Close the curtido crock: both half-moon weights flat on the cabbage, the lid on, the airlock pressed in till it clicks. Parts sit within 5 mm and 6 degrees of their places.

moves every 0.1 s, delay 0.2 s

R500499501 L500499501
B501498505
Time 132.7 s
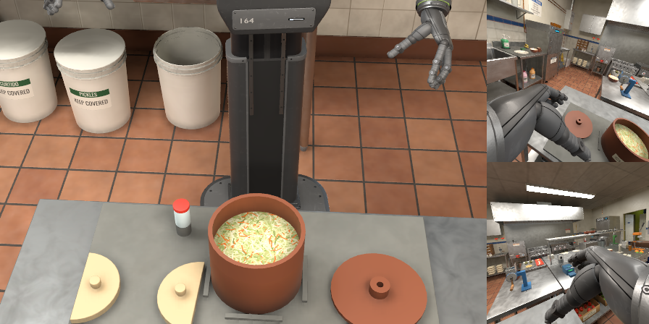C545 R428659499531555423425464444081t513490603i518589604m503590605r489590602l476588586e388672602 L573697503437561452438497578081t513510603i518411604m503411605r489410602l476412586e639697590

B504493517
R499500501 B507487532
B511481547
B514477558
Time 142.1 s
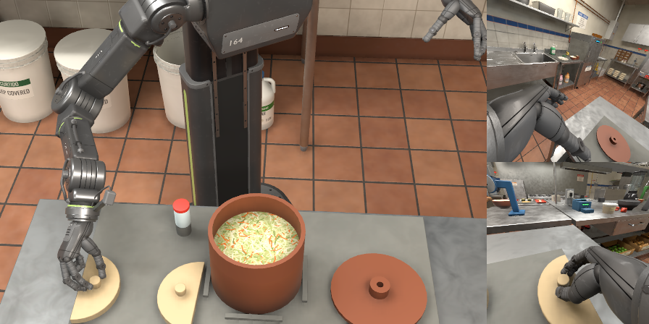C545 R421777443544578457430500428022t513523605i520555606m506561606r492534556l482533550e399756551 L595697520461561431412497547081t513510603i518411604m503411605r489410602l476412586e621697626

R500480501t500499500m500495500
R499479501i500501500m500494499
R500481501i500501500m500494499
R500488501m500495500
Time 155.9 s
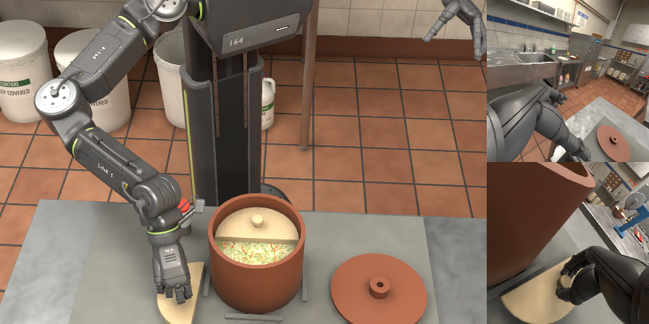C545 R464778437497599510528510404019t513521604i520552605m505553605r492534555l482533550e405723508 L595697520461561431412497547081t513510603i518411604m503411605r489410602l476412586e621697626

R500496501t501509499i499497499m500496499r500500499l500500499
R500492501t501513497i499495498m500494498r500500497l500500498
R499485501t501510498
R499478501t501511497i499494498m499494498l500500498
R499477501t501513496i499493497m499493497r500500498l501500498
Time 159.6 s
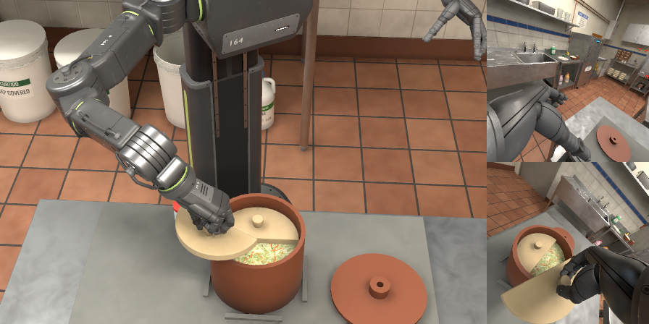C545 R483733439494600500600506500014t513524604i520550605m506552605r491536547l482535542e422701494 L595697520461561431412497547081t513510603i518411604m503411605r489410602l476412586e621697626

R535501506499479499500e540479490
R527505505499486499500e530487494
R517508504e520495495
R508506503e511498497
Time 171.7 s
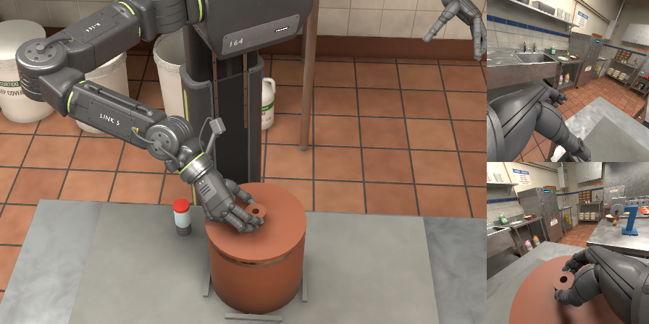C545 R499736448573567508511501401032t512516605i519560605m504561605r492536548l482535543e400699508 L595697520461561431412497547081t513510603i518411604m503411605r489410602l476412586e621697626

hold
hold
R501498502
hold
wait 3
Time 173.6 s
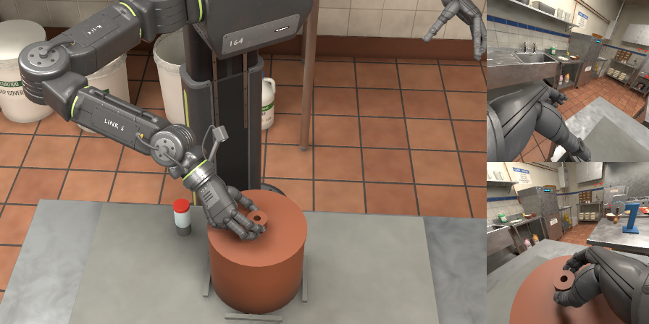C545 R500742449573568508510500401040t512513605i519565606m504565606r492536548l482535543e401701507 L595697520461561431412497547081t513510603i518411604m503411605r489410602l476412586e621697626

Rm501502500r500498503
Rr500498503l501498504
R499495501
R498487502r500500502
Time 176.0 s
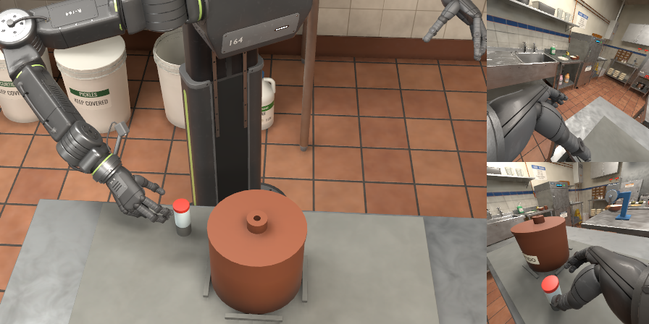C545 R454760477570569520527500404050t513508605i520570606m505571606r492534556l482533550e376709549 L595697520461561431412497547081t513510603i518411604m503411605r489410602l476412586e621697626

R506506502
R511512504t500503500i500498500m500497500
R517519506t500505500i500496500m500495500
R519522506i500496500m500495500
R516520506t500504500i500495500m500494500
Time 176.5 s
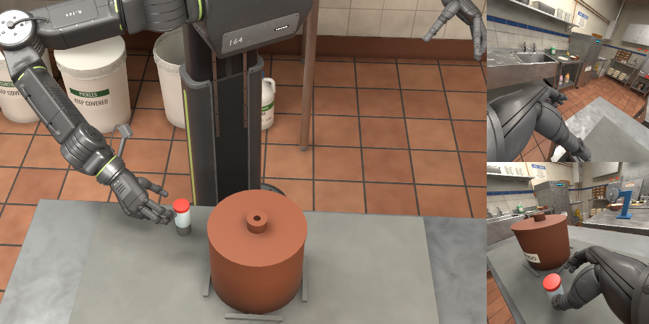C545 R457764477570569520527500404046t513510605i519568606m505568606r492534556l482533550e377709547 L595697520461561431412497547081t513510603i518411604m503411605r489410602l476412586e621697626

R512514505t500504500i500495500m500494500
R506508503t500504500i500495500m500494500e503497490
Rt500504500i500494500m500494500e502498494
Rt500504500i500494500m500494500
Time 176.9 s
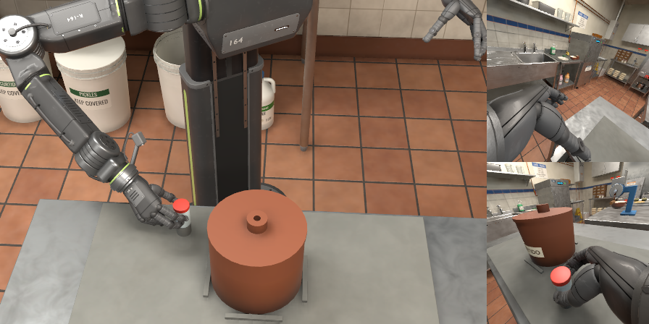C545 R461769479570569520527500404034t513515605i519562606m505561606r492534556l482533550e378708542 L595697520461561431412497547081t513510603i518411604m503411605r489410602l476412586e621697626

Rt500505500i500494500m500494500
Rt500500499i500494500m500500499
Rt500508498i500496499m500495498r500500499l500500499
Rt501517496i499493498m500492497r500500497l500500498
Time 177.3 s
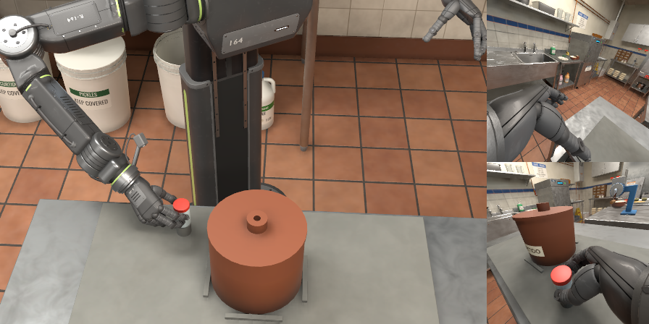C545 R461770479570569520527500404029t513516605i520557606m505557606r492534556l482533550e378708541 L595697520461561431412497547081t513510603i518411604m503411605r489410602l476412586e621697626

R500499502t502524494i499491497m499489496
R500495501i499490497r500500498l501500498
R500491501i499489497m499488496r500500498l501501498e499495501
R500485501r500500498e499494502
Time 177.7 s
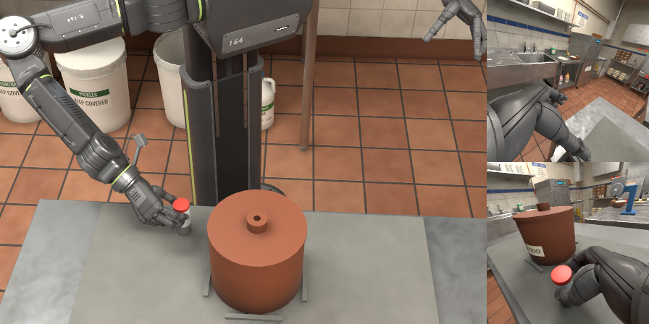C545 R461769479570569520527500404026t513518604i520556606m505557605r492534553l482533548e378708541 L595697520461561431412497547081t513510603i518411604m503411605r489410602l476412586e621697626

R500480501m500489496r500500498l500500498e498494505
R500479501500500499500e497494507
R500481502r500500498l500500498
R500487501
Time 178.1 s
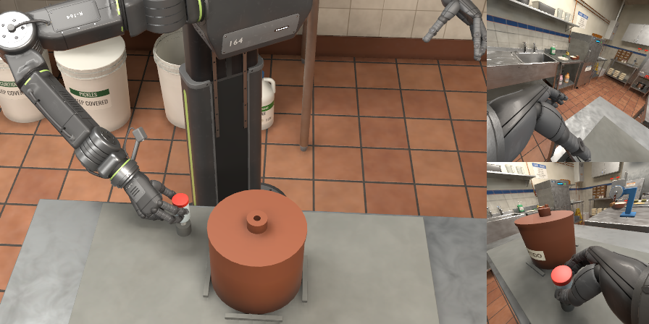C545 R461764479570569520527500404026t513518605i520556606m505556605r492534550l482533546e378706543 L595697520461561431412497547081t513510603i518411604m503411605r489410602l476412586e621697626

hold
Rr499501498l500501498
hold
hold
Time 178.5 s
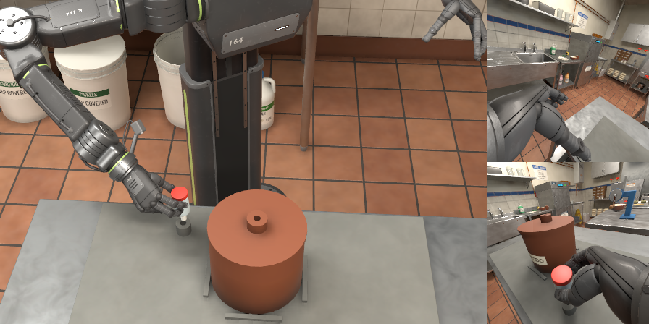C545 R461761479570568520527500404026t513518605i520556606m505556605r492534548l482534544e377705544 L595697520461561431412497547081t513510603i518411604m503411605r489410602l476412586e621697626

R500490501
R501479501
R503462500r500501499l500501500
R505448498500499501500
R511438494
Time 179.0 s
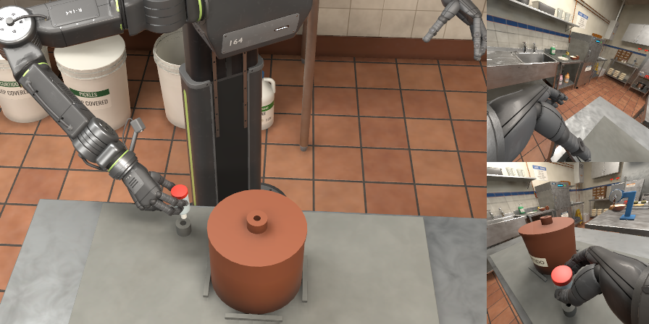C545 R462757479570568520527500404026t513518605i520556606m505556605r491535547l482535543e377704545 L595697520461561431412497547081t513510603i518411604m503411605r489410602l476412586e621697626

R517434488499500501500
R526437482499500501500
R533443476
R541452469500500501500
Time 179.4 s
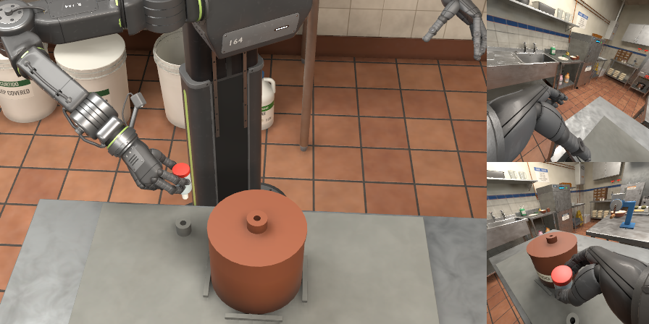C545 R465737476569569520528500404026t513518605i520556606m505556605r491536547l482535543e378701542 L595697520461561431412497547081t513510603i518411604m503411605r489410602l476412586e621697626

R548462464
R553474461500500501500
R555484459499500501500
R553494462e544495448
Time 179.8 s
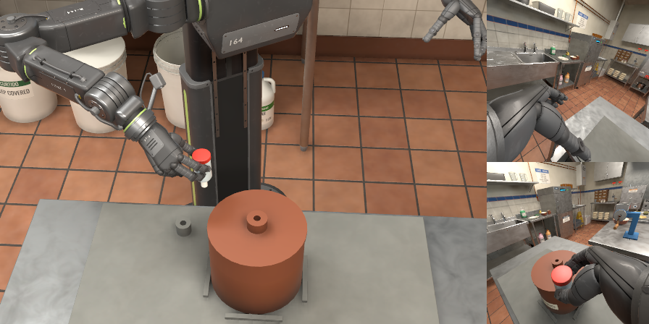C545 R479722465568570521528501404026t513518605i520556606m505556605r491536547l482535543e386700524 L595697520461561431412497547081t513510603i518411604m503411605r489410602l476412586e621697626

R547501466
R534507475
R522510484
R510509492t503523493i498489496r500501500
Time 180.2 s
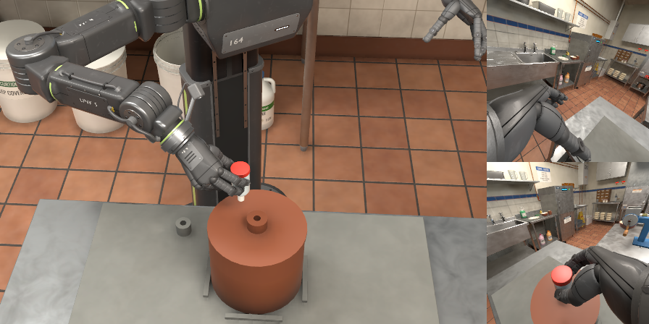C545 R496720452567571521529501404026t513518605i520556606m505556605r491536547l482535543e400699508 L595697520461561431412497547081t513510603i518411604m503411605r489410602l476412586e621697626

hold
R500502500
hold
hold
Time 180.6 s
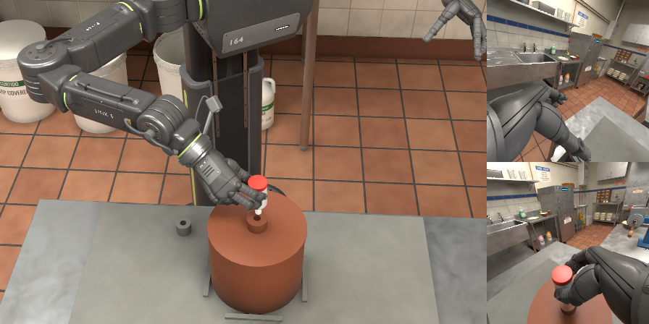C545 R500723449567571520528501404026t514518604i520556605m505556605r492536547l482536543e402699506 L595697520461561431412497547081t513510603i518411604m503411605r489410602l476412586e621697626

hold
hold
R499502501498500502500
R499505500497500503500
R499508500497500503500t501522494
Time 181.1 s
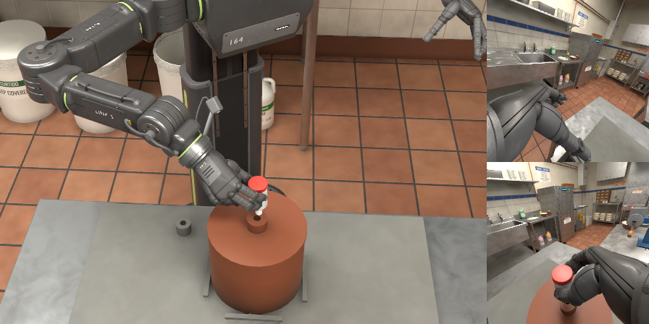C545 R500723449567571520528500404026t514518604i520556605m505556605r492536547l482536543e402699506 L595697520461561431412497547081t513510603i518411604m503411605r489410602l476412586e621697626

R499509501
R499510501
R499511501
R499513501
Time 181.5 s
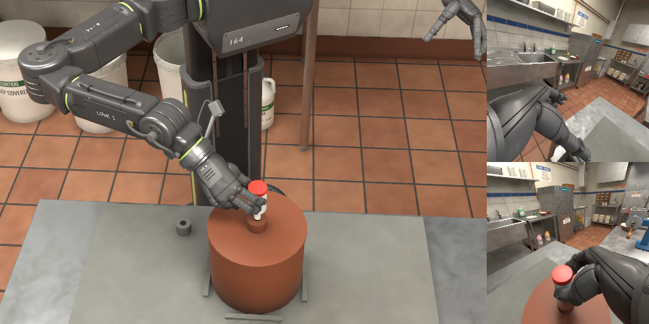C545 R500726448565574518528499404026t514518605i520556605m505556605r492536547l482536543e402700506 L595697520461561431412497547081t513510603i518411604m503411605r489410602l476412586e621697626

R500513501
R500510501
hold
hold
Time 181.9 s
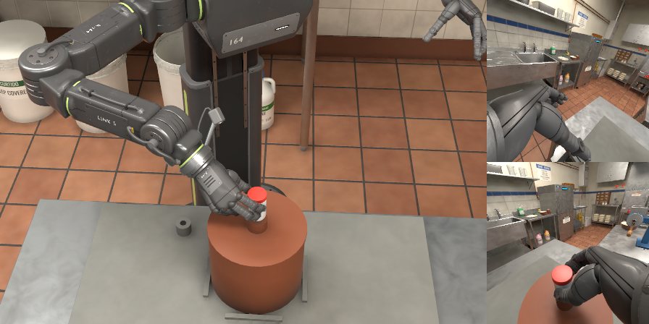C545 R499730448565574518528499404026t514518605i520556605m505556605r492536547l482536543e402701506 L595697520461561431412497547081t513510603i518411604m503411605r489410602l476412586e621697626

hold
Rt500522494m500490497
hold
Rt501531489i498484495m500486494
Rt502534487i498483494m499484493
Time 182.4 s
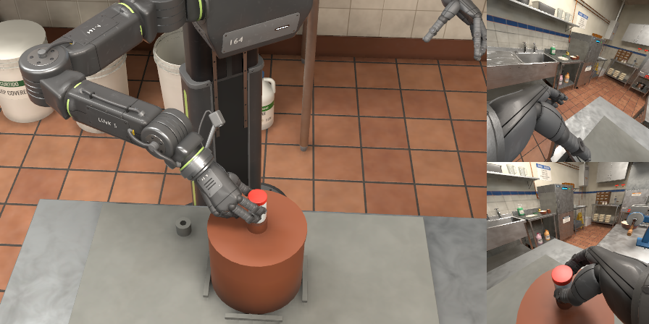C545 R500731448565574518528499404026t513518605i520556605m505556606r492536547l482536543e402701506 L595697520461561431412497547081t513510603i518411604m503411605r489410602l476412586e621697626

R499502501t503535486i498481494m499483493
R499507501
R499511501
R500514501i496481493
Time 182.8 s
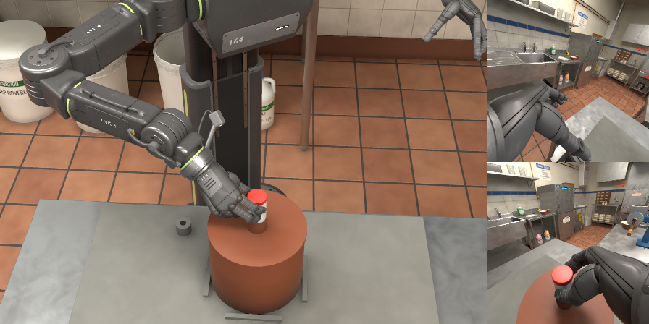C545 R499731448565574518528499404025t513518605i521556605m506556606r492536547l482536543e402702506 L595697520461561431412497547081t513510603i518411604m503411605r489410602l476412586e621697626

R500516501
hold
R501512501t501534486i496482493m497482492
R501505501
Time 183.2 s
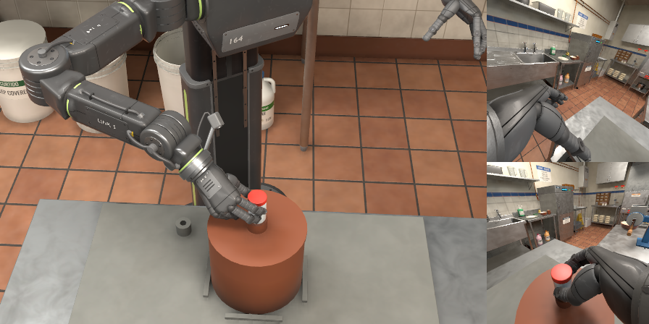C545 R499732448566573517528497404025t516519604i522556606m507556606r492536547l482536543e402702506 L595697521461561431412497547081t513510603i518411604m503411605r489410602l476412586e621697626

R501500501
R501495500
R500494501
hold
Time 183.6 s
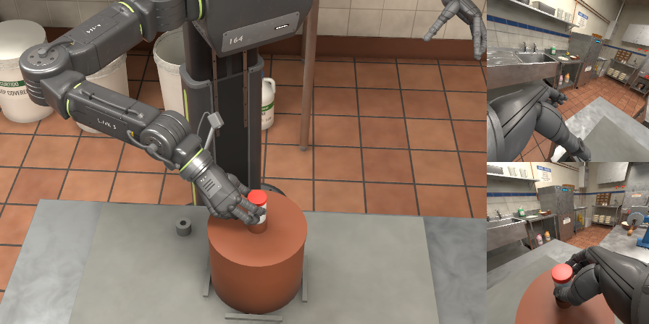C545 R499732448565573518528498404024t515519604i520556605m503556605r492536547l482536543e402702506 L595697521461561431412497547081t513510603i518411604m503411605r489410602l476412586e621697626

R499495502
hold
hold
hold
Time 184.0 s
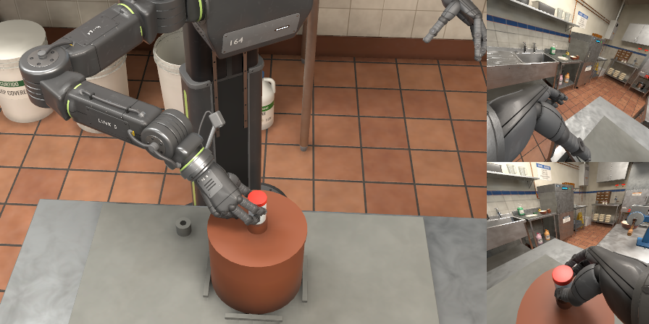C545 R500731448565574518528499404025t513519604i520556605m502556606r492536547l482536543e402702506 L595697520461561431412497547081t513510603i518411604m503411605r489410602l476412586e621697626

Rt504535486i498482494m502482492
hold
R500498501
hold
